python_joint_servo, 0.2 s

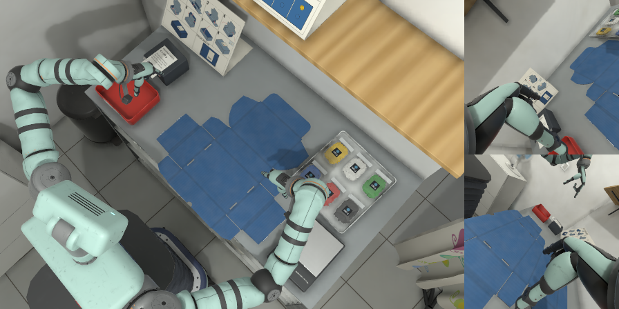R joints 63 37 -13 77 130 -122 -11, 563 -167 156, 0 11 -99, -1 99 11, 60, tips 13 -11 103, 13 88 104, 5 36 65. L joints 76 87 -33 119 116 -107 86, 481 285 300, 0 0 -100, -100 0 0, 60, tips 13 11 103, 13 -88 104, 5 -36 62. Torso joints 208. Base. Camera 257 -369 1511, 20 25 -95, 73 -68 -3
right.servo_j([1.097, 0.654, -0.229, 1.343, 2.268, -2.138, -0.194])
right.gripper.move(0.060)
right.move_thumb(0.013, -0.011, 0.103)
right.move_index(0.013, 0.088, 0.104)
right.move_middle(0.005, 0.036, 0.065)
left.servo_j([1.330, 1.523, -0.575, 2.076, 2.032, -1.870, 1.493])
left.gripper.move(0.060)
left.move_thumb(0.013, 0.011, 0.103)
left.move_index(0.013, -0.088, 0.104)
left.move_middle(0.005, -0.036, 0.062)
torso.move(0.208)
base.move(0.000, 0.000, 0.000)

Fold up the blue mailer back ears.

right.servo_j([1.094, 0.650, -0.228, 1.337, 2.262, -2.136, -0.201])
right.gripper.move(0.055)
right.move_thumb(0.013, -0.006, 0.104)
right.move_index(0.013, 0.083, 0.105)
right.move_middle(0.005, 0.037, 0.062)
left.servo_j([1.300, 1.517, -0.555, 2.076, 2.013, -1.834, 1.445])
left.gripper.move(0.055)
left.move_thumb(0.013, 0.006, 0.104)
left.move_index(0.013, -0.083, 0.105)
